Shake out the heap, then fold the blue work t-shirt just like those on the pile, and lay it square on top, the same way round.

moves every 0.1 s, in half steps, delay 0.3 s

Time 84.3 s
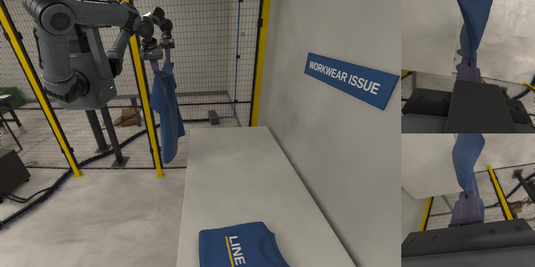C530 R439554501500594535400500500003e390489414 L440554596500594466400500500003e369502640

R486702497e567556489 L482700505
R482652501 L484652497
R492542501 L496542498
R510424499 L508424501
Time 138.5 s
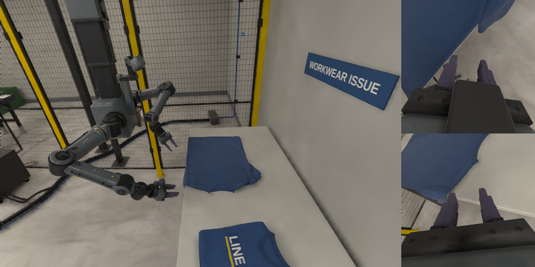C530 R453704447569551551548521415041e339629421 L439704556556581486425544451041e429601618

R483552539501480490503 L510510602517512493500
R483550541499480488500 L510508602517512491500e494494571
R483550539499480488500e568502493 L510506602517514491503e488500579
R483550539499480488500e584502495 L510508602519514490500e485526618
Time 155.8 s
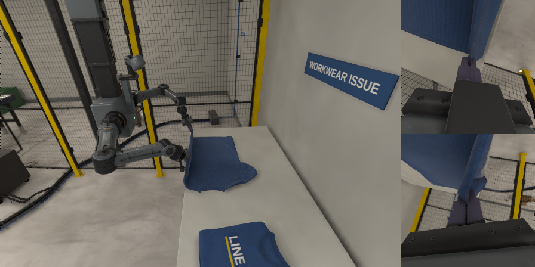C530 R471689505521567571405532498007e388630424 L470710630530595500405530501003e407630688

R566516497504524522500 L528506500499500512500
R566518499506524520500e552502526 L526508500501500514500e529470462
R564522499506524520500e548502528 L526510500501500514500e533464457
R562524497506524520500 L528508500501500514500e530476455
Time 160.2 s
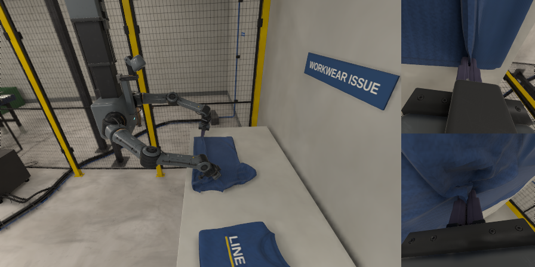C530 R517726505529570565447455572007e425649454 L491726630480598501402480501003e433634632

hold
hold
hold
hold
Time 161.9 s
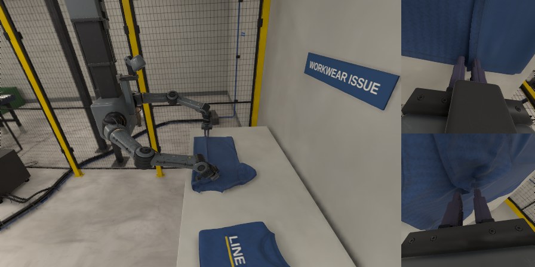C530 R513718495529571565447455572024e420645447 L501725630496600500400496501016e433632638

hold
R502500500
L502500498
hold
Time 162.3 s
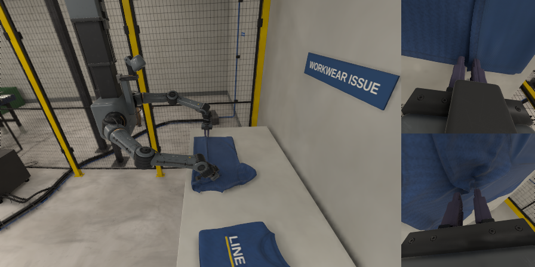C530 R513718495529571565447455572024e420645447 L501725630496600500400496501016e433632637

hold
hold
hold
R506494500491490491500 L502496502500504496503
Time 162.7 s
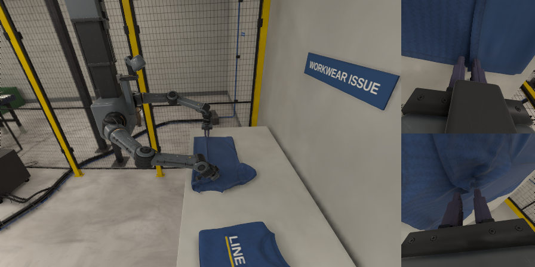C530 R514718495529571565447455572024e421644447 L501725630496600500400496501016e433632637

R510486497484480481503 L508492499500508494505
R510484499482478477500 L512488501501510492500
R510484497480478476505 L510488497501512492507
R510486497480478476500 L508488499502510494500
R510484499482478475500 L508490499502510494500
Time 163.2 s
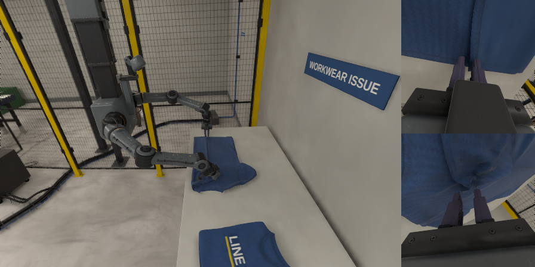C530 R515716495529573562437466570024e421642447 L502724630499600501400499505016e433630640

R510484497482478475500 L510490499500510494500
R510484497482478477503 L510488499500510494504
R510484497482478477500 L508488499501510492500
R512482497482478475500e498478494 L510490499501510492500
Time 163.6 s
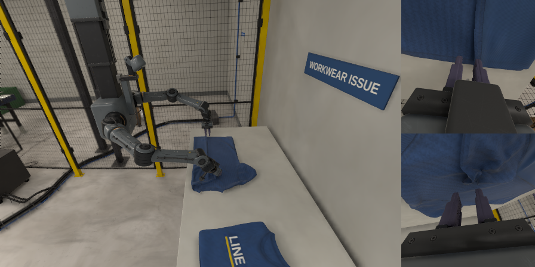C530 R517713494533575557421489560029e421638446 L504722630505600502401504513023e432627643

R510484497482478475500 L510490501502510494500
R510484497482478477500 L508490499502510494505
R512484497480478478500 L510488499499510492500
R512482499482478475504 L510490499499510492500
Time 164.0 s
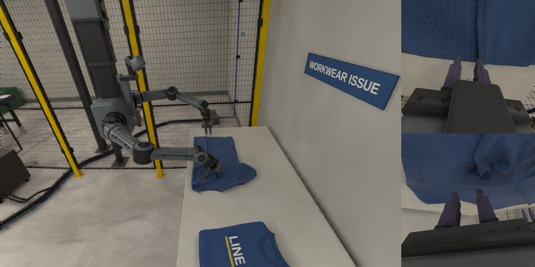C530 R520709494538576552412513546032e420634445 L506719630510599502403510521027e431625646

R510484499482478475500 L508490499502510494500
R510484497482478475505 L508490497502510494504
R512482497482478477500 L510488499502510494500
R510484499482478477506 L510488501502510494500
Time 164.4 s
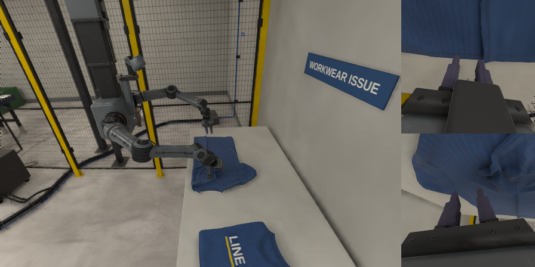C530 R522706493543576549410534527032e420632444 L509717630516599501405515528032e430623649

R512482501482478475500 L508490499501510492500
R510482499480478476500 L508490499501510492504
R510482499480478476500 L508490499500510494500
R512484499482478477504 L512488499502512494500
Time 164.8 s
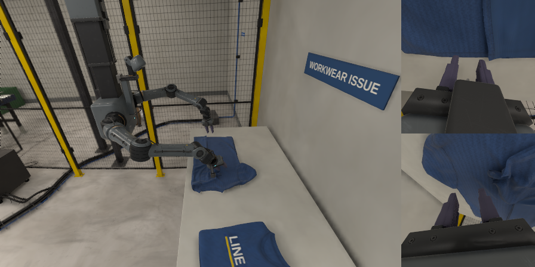C530 R525702493549574546416553505038e419630443 L511714629521598501409519536036e429621652

R516490501479480484500 L518490499507516491500
R520496502473482488500 L524492498511520489504
R523498506471482490500 L528492498513522489500
R521500506473484490503 L528490500513522489500
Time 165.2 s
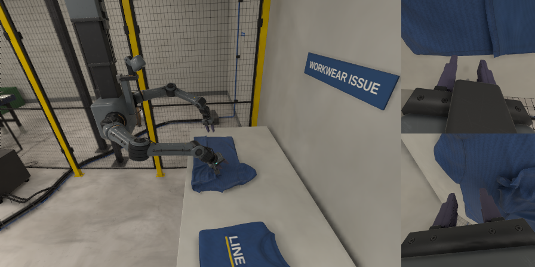C530 R527698493554571544427566482042e419628443 L513712629526596501413523544040e429619653

R521500506473484490500 L528490498513524487500
R520500504471482490500e525478530 L528492500513524487504
R523498506471482490500 L526492500513522489500
R525496506471484490504 L528490498513522489500e502504496
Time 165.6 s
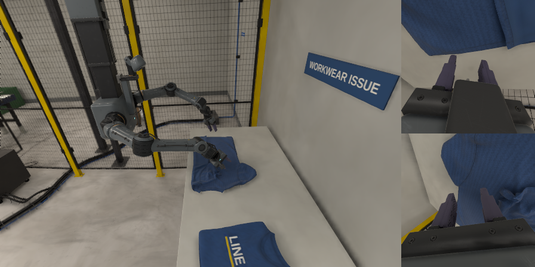C530 R532698494555575536437566459045e424625449 L519710629535594505425525561044e430618650

R522498504471484490500 L528490498513524489500e500508502
R521500506471482490500 L528492498513524487503e502510502
R521500506473482490500 L528492498513522487500e500504500
R523498506473484490504 L526492498513522489500e500508502
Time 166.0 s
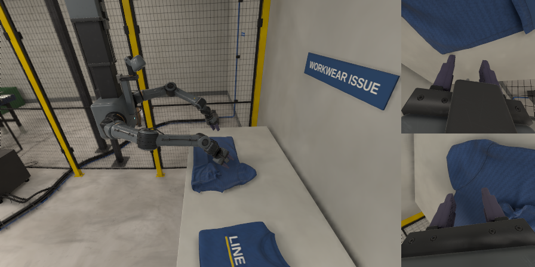C530 R537697495557578527449559437049e429621455 L525708629544590507439524576048e430618649

R522496504471484490500 L526490496513524489500e498508506
R523498506471482490500 L528492498513522489504e498510504
R523498506471482490500 L528490498513522487500e499514508
R523496506471484490503e512502523 L528490496513524487500e499516508
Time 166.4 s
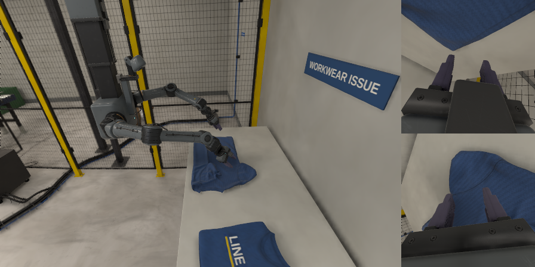C530 R542697497560578518463546420053e433618462 L531706628553584508456520588051e430620649

R523496506473484490500e510508519 L526492498513524489500
R522498504473482490500e512510519 L526490498513522489504
R522498504471482490500e510506521 L528490496513522489500e500508500
R523496506471482488504e510506521 L528490494513524487500e501514508
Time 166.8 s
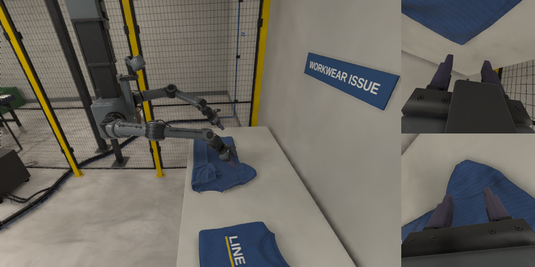C530 R547696498564576509478529407056e436618468 L538704627562579506474513596055e430623650

R525494508473484488500e510510519 L526490498513524487500
R521496506475484490500e511514515 L524490498511520489500
R512498503484490495500e505512508 L516494497507512493500
R504500500e500502504
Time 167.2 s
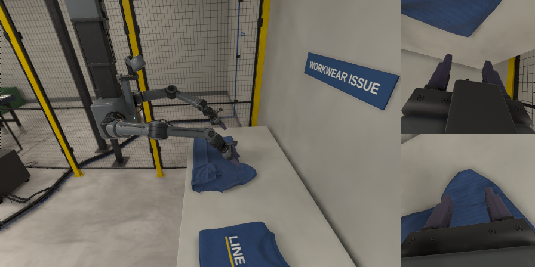C530 R552696499570572502493509401060e438620472 L544702627569572502493504600059e430624651

hold
hold
hold
hold
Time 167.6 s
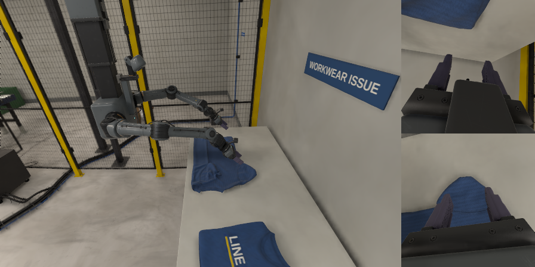C530 R554695500572569499499500400060e439621474 L546701626572569500501500600059e430625650

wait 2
Re500504498 Le498506502
Re498508498 Le498508504
Re498508498 L500500500e498508504
R500498500e498508496 Le496508502
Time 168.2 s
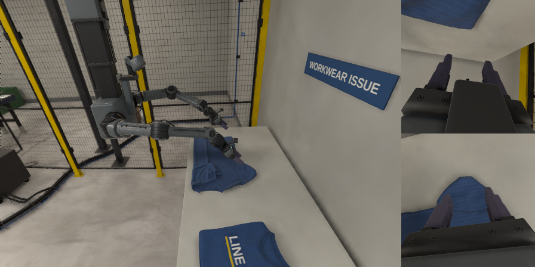C530 R554695500572569499499500400060e439622473 L546701626572569500500500600059e430625650

Re498510496 Le496508502
Re496514498 L500498500e496510504
R500498500e496514498 Le496512504
Re496516498 Le496514504
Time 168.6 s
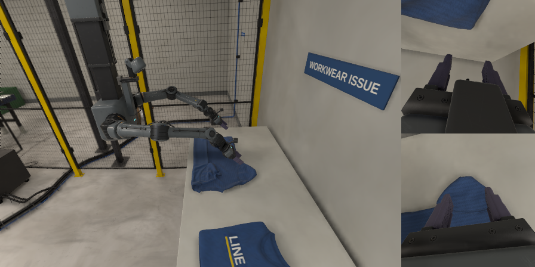C530 R554695500572569499499500400060e438624473 L546701626572569500500500600059e430627651

Re496516498 Le496514502
Re496520498 Le496516502
Re496520498 Le496516502
Re496516500 Le496516502
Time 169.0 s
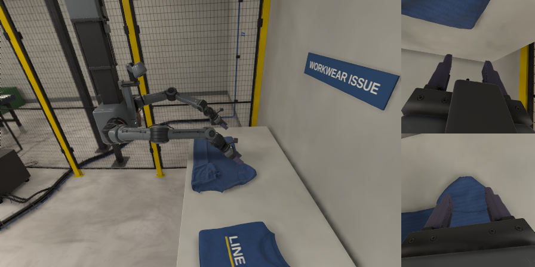C530 R554695500572569499499500400060e437627473 L546701626572569500500500600059e429630652

Re496518500 Le496516500
Re496520500 Le496516500
Re496518500 Le496516500
Re496516502 Le496516498
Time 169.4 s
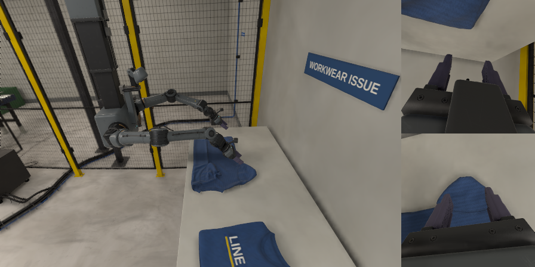C530 R554695500572569499499500400060e437632472 L546700626572569500500500600059e428634652

Re496518502 Le496518498
Re496520502 Le496518498
Re496518504 Le496518498
Re496518504 Le496518496
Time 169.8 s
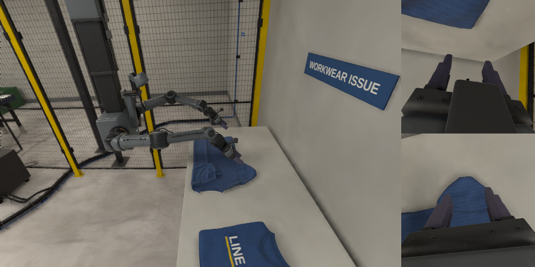C530 R554695500572569499499500400060e436636473 L546701626572569500500500600059e427638652

Re496520504 L500500500e496518496
Re496520504 Le496520496
Re496520506 Le496520494
R500502500e496522506 Le496520494
